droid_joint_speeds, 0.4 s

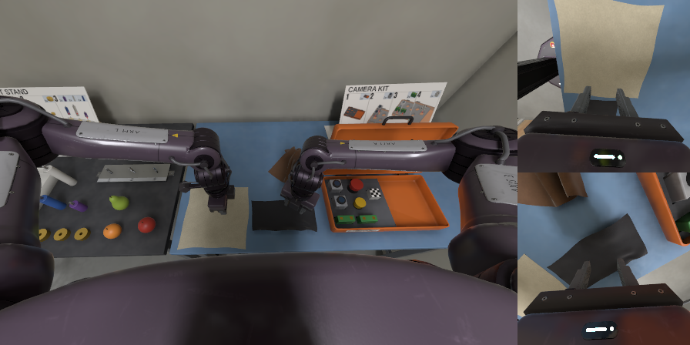R joints 73 42 -103 111 -71 -20 12, 365 -145 84, -1 0 -100, -56 -83 0, 49. L joints 88 31 -113 113 -69 -11 78, 372 102 123, 1 1 -100, 100 -5 0, 47. Torso joints 879. Base. Head -3 58. Camera 125 -4 725, 52 -3 -85, -5 -100 0

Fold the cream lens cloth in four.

[-0.01, -0.15, -0.08, -0.09, 0.06, -0.03, -0.59, 0.55, 0.00, 0.00, 0.00, 0.00, 0.00, 0.00, 0.00, 0.57, 0.000, 0.000, 0.000, 0.000, 0.00, 0.00]
